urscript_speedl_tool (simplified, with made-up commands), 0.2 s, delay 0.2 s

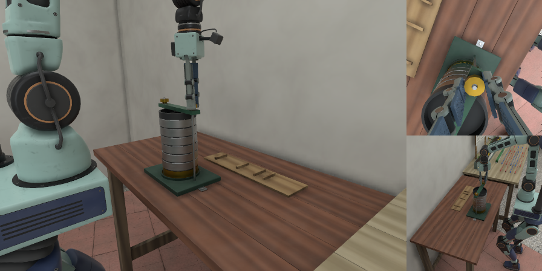R -33 104 735, 1 100 0, -22 0 -98, 28. Base. Camera 373, -1 27 96, 100 2 0

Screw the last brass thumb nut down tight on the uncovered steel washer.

speedl(in_tool([0.001, 0.002, 0.000, 0.00, 0.00, 2.06]), a=5)
rq_move(255)
set_base([0.000, 0.000, 0.00])
